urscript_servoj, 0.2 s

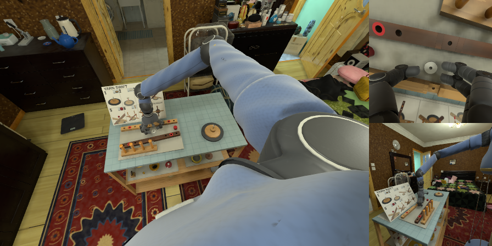R joints 79 32 -116 87 -58 -7 67, 759 -206 40, -1 0 -100, 20 98 0, 43, tips 0 -34 159, 15 32 160, -15 32 160. Torso joints 872. Base. Head -34 52. Camera 120 -49 940, 50 -34 -80, -56 -83 0
servoj([1.3871, 0.5499, -2.0289, 1.5135, -1.0159, -0.1240, 1.1693])
rq_move(183)
set_thumb([0.000, -0.034, 0.159])
set_index([0.015, 0.032, 0.160])
set_middle([-0.015, 0.032, 0.160])
set_torso([0.872])
set_base([0.000, 0.000, 0.0000])
set_head([-0.5989, 0.9154])

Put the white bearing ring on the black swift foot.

servoj([1.3804, 0.5424, -2.0299, 1.5003, -1.0104, -0.1307, 1.1651])
set_thumb([0.000, -0.033, 0.159])
set_base([0.000, 0.000, 0.0003])
